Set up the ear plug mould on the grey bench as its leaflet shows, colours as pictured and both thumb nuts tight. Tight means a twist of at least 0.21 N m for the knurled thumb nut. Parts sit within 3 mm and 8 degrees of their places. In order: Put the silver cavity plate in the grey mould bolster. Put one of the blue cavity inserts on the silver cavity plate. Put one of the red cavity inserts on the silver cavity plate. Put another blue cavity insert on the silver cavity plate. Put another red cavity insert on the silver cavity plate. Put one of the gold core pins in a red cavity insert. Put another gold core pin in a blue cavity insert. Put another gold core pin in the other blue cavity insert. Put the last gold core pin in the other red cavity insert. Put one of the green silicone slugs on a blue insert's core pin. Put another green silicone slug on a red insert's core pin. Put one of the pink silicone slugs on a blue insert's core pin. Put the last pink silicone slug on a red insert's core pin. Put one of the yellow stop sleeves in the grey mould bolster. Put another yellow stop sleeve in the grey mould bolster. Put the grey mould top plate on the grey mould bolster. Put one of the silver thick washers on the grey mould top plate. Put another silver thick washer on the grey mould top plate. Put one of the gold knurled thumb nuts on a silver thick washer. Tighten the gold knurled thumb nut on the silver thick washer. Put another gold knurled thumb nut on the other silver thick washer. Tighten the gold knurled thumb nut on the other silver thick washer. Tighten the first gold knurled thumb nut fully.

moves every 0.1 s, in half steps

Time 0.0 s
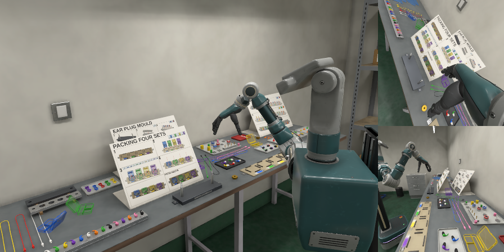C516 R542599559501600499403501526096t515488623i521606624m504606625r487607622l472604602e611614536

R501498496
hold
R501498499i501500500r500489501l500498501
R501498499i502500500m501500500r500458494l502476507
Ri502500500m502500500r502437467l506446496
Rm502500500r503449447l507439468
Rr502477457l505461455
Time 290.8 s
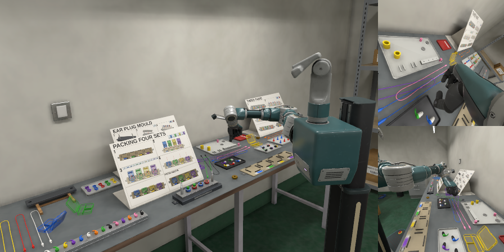C516 R562641651500600500540499592013t517527607i518567608m506544574r490540566l479539559e635598624

R547498611501524502500
R547500611500526500500
R546500609500526500500
R545504607501524502500
R544514606503524501500e476496506
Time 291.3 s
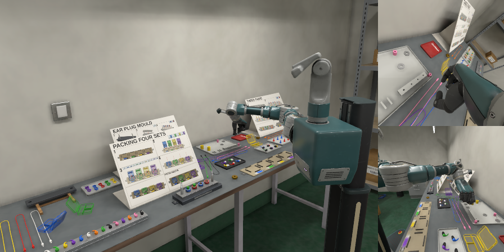C516 R574641680500600499559501581013t517527607i518567608m506544574r490540566l479539559e636596624

R536540587503520501500e468500508
R521572557503514501500e468500508
R508584528e476496506
R500574509e479500504
R497548499
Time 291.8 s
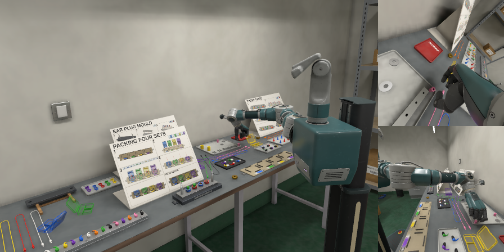C516 R580657694500600500567500574013t517527607i518567608m506544574r490540566l479539559e630596625

hold
R500504496500500500500
hold
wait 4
R498498496
hold
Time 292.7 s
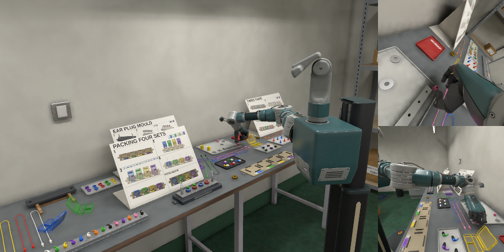C516 R579660693500600500567500574013t517527607i518567608m506544574r490540566l479539559e630596625

hold
hold
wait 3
R500514500
R498526501
R498528501
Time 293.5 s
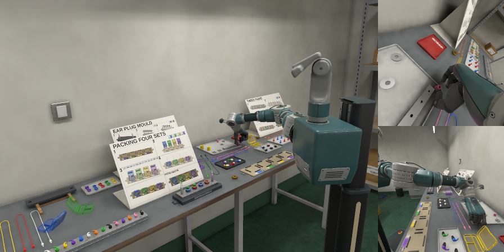C516 R579663694500600500567500574013t517527607i518567608m506544574r490540566l479539559e629596625

R499520498
R503510496
hold
hold
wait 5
Rt500505500i500495500
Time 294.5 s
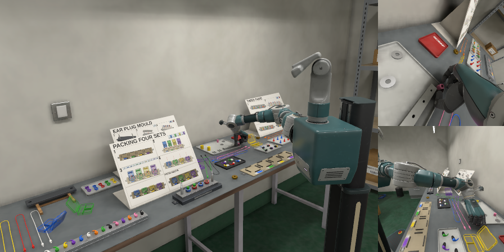C516 R579665694500600500567500574013t517527607i518567608m506544574r490540566l479539559e628596625

hold
Ri500495500
Ri501495500
Rt501501500i501495500
Rt501502500i500499500
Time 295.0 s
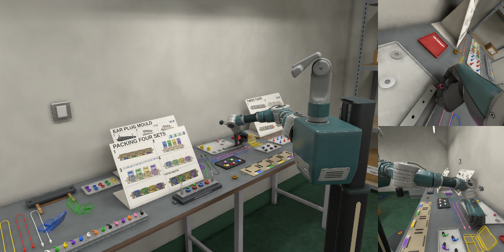C516 R579665694500600500568500574004t518532607i518560609m506544574r490540566l479539559e628596625

Rt500503499
Rt500504499i500501499
hold
Rt500499500i500499499
Rt500499500i500496499
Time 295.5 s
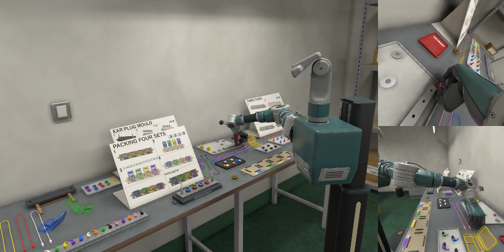C516 R579665694500600500567500574003t518535606i518562608m507544574r490540566l479539559e628596625

Rt500502498i501494497m500500497r500500497l500500498
R501490497t500505498i501493497
R501476497m500500497r500500497l501500497
R503456496i501496499m500500497r500500497
R504440498t501502499i500498500m500500497r500500497l501500498
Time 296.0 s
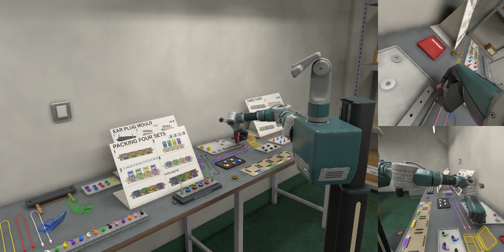C516 R579659694500600500567500574001t517535606i519558607m507544569r490540562l479540556e629596625

R501420493t501501499i500499500m500500497r500500497l500500498
R497402486499498498500t501502499i500498499m500500497r500501498l500500498e504502500
R488406464499492498500t500503499r500501498l500501498e512508496
R476430432500484500500t500504498i500497498m500501497
R463460404500478500500r499501498l500501498
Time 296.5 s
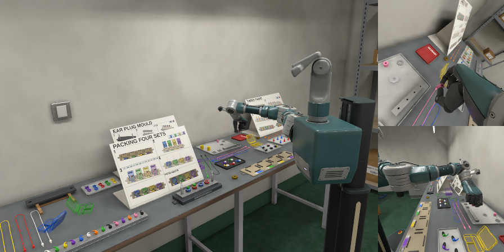C516 R576639684500600500562500579001t518535606i518558607m507544565r491541559l479541553e633597624

R459484391500476500500t501505498i501496498m500501498
R456496385499474498500r500501498
R456502385499474498500t501506498i501495499m500500499l500501499
R456502385500474500500r500501499
R456500385498474501500i501495498
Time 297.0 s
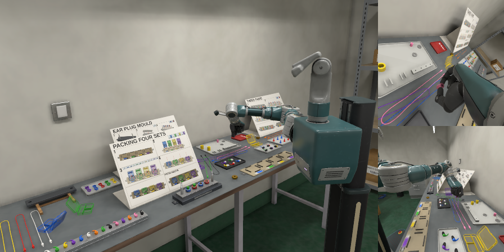C516 R565638657500600501543499590001t518535606i519558608m507545563r490542557l478542551e637597623

R456500385497474499500
R455500384497474499500
R455500384500474500500
R456500385500474500500
R456502385497474499500
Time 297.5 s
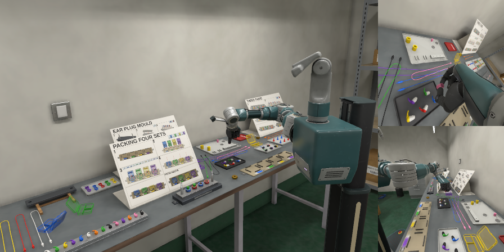C516 R554638628500600501522499598001t518535606i519558608m507545563r490542556l478542551e630595625

R456502385497474499500
R456500385497474499500
R457498387500474500500
R457498387500474500500
R457500387498474501500r500501499
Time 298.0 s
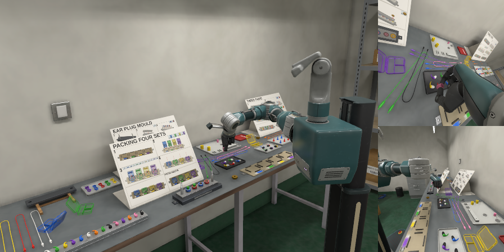C516 R543639600500600501499499600001t518535606i519558608m507545563r490542556l478542551e610590626

R457498387498474501500
R458498389500474500500t501506497e395470476
R458498389500474500500t501505497e389466465
R458496389500474500500t501505498i500496499e392462457
R459500386497474499500t500503499i499498500r500500501e395456446
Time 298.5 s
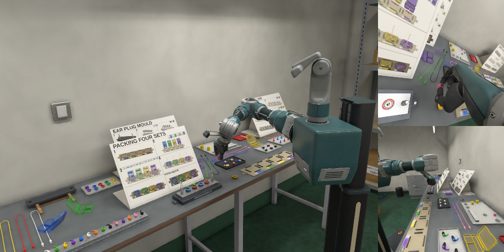C516 R532639571500600501476499597001t518535606i519558608m507545563r490543556l478542551e581583619

R459498386498474501500t500503498i500497499m500500501l500499501e400436435
R459496386498474501500t500504498e407432425
R458496389500474500500t501505498i501496498e413436415
R449498402500470500500t501506497i501495497l500501500e430454422
R434498426503464501500m500500499r499500499l500501499
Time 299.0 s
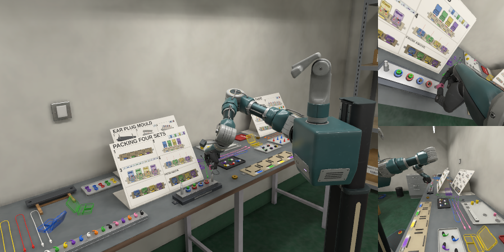C516 R520639544500600501453499589001t518536606i518558608m507545564r490543557l478542552e557567598

R431512466504466503500i501494497
R441536513505474504500
R464554535502484504500i501495498
R484556526
R496544509
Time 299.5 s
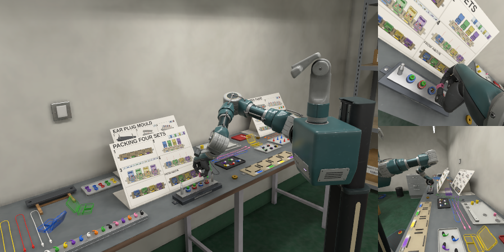C516 R509649547498600503440497580001t518536606i518558608m507545563r489543556l478542551e554572597

R500522500501498502500
Rt500503498i500497499
Rt500503499i500498500m500500501r500500501l501499501
Ri500498499m500500502r500499502l501499502
R504500498m500500503
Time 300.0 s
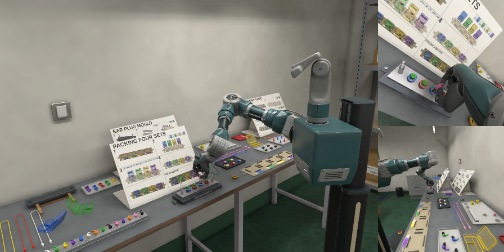C516 R509651547498600503439496579001t518535606i518559608m507545565r490542558l478541552e554574597

Rr500499502
hold
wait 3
R502506499
R504514498
R504516498
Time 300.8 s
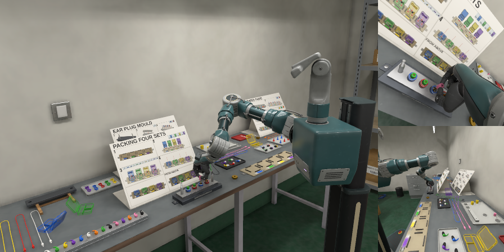C516 R509652547498600503439496579001t518535606i518559608m507545566r490541559l478541553e554574597

R504514498
R502510499
R502508499
R502504499
R502502499
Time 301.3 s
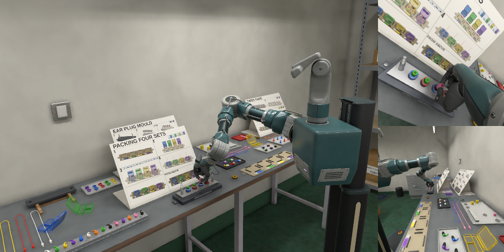C516 R509655547498600503439496579001t518535606i518559608m507545566r490541559l478541553e553576597

hold
hold
R502506499
R502514499
R501518497
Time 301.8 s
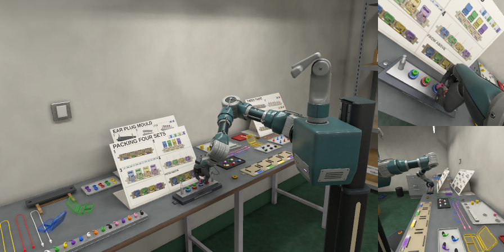C516 R509657547498600503439496579001t518535606i518559608m507545566r490541559l478541553e553577597

R501514497
hold
R502502499
Rt500503498i500497499l501500501
hold
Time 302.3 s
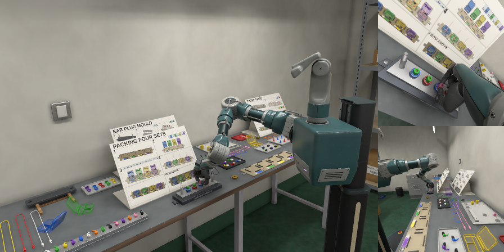C516 R509658547498600503439496579001t518535606i518559608m507545566r490541559l478541553e552578597

hold
Rt500502499i500498499
Rt500500501i500500501l500500499
Rt500499500i500501500
Rt500498500i500502500
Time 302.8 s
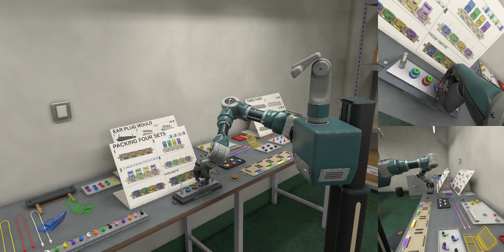C516 R509658547498600503439496579002t518535606i518559608m507545566r490541559l478541553e552578597

Rt500497501i499503500
Rt500497500i499504500
Rt500493501i499508500m500499503r500500502l500500502
Rt500491502i499508500m500499505r500499505l500500503
Rt500491502i500504500m500500505l500500503
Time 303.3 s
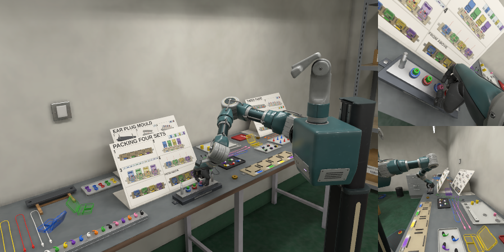C516 R509658547498600503439496579011t517529606i517567607m507544569r490541561l478541555e552578597

Rt500493501m500500505r500499504
Ri500499500l500500502
Rt500501500i500499500r500500502
R503490496t500504500
R503474496
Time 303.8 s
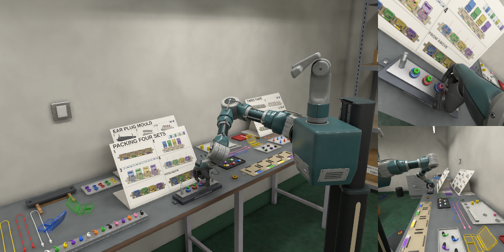C516 R509658547498600503439496579016t518524607i517567607m507544574r490540566l478541558e552578597

R503454496
R505436497500502500500l501499501
R518428482500504500500
R539434457500510500500e490464476
R551452473500516500500
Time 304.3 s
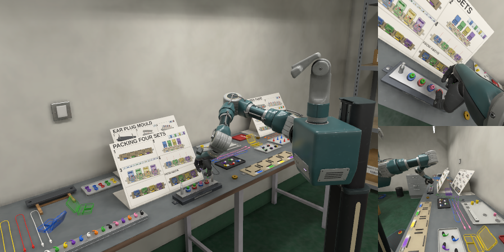C516 R513644543498600503442496581014t518526607i517567607m507544574r490540566l478540559e554571596

R553476529502522499500l501499501
R544494590500524500500
R533500616500522500500e586520584
R524500620500520500500e594524577
R518500617502518499500e598530571
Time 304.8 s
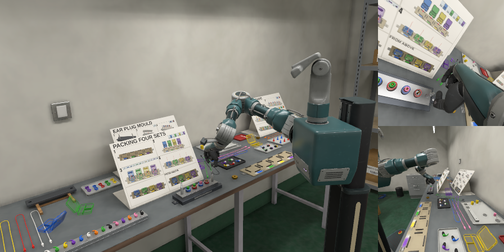C516 R522641563498600503458496591014t518526607i517567607m507544574r490540566l479539560e569573610

R518500617502518499500e604534565
R519498619500518500500e605540554
R519498619500518500500e602544544
R519500619500518500500e596544533
R519500619503518501500
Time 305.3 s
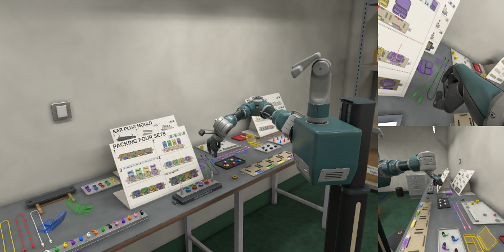C516 R526641593499600503473497596014t518526607i517567607m507544574r490540566l479539560e594583623

R519500619503518501500
R519500619502518499500
R519498619500518500500
R519498619501518502500
R520498620501518502500
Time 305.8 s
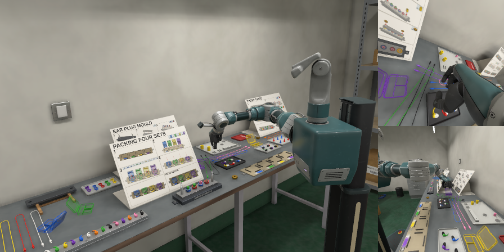C516 R530641624500600503488497599014t518526607i517567607m507544574r490540566l479539560e612593626

R519498619503518501500
R519498619503518501500
R517498620503518501500
R517500620500518500500
R515498619501518502500
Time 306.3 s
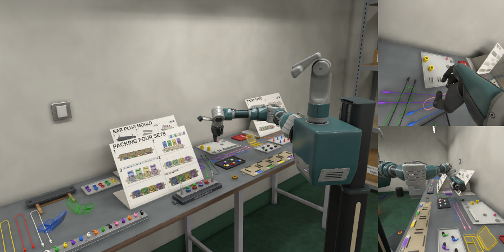C516 R535641656501600503504497600014t518526607i517567607m507544574r490540566l479539560e618596626

R508496620501518502500
R496496617501518502500
R479498610498518501500
R468496594498516501500
R465494570498512501500
